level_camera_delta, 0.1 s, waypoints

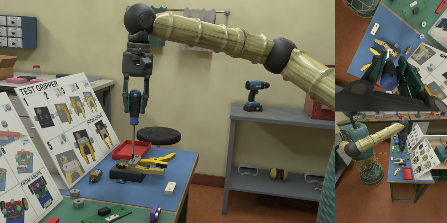R -80 204 972, -2 100 1, -100 -2 -9, 31. Base. Camera 428, 1 22 98, 100 -6 0

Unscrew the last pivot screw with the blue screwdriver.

R480480490499576500469 B500500500
